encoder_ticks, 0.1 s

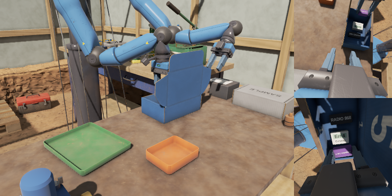R joints -24 21 94 0 -113 -61, 510 -23 122, 3 0 -100, 100 -9 3, 51. L joints 15 40 65 43 -115 -98, 622 222 193, -7 -66 -75, -99 13 -2, 44. Torso joints 728. Base. Camera 1081 -767 440, -62 70 -36, 75 66 0
1771,2281,3123,2043,758,1357,51,2224,2500,2784,2538,743,931,44,728,0,0,2048

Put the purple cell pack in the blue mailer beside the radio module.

1710,2356,3005,2046,783,1448,49,2224,2499,2785,2539,742,932,44,728,0,0,2048
